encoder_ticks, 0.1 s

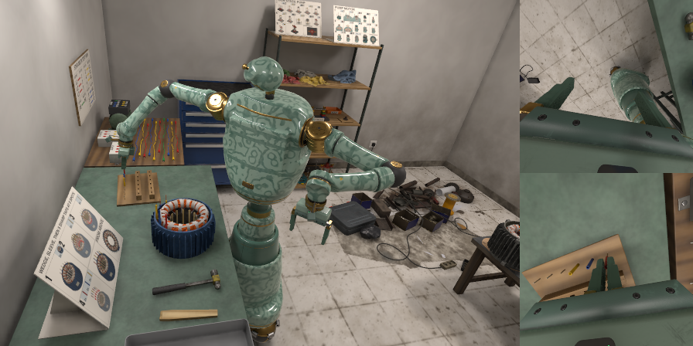R joints 52 98 -95 81 113 -44 41, 238 -690 885, 10 -11 -99, -76 -65 0, 6. L joints 64 81 -64 128 119 -109 81, 338 358 1040, -1 0 -100, 0 -100 0, 110. Torso joints 400. Base. Camera 1245 585 1772, -78 -38 -49, -49 86 11
2637,3159,973,2965,3331,1548,2515,6,2773,2971,1323,3505,3405,810,2969,110,400,0,0,2048

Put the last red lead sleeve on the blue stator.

2645,3219,1035,3053,3300,1472,2595,0,2772,2972,1323,3505,3405,811,2968,110,400,0,0,2048
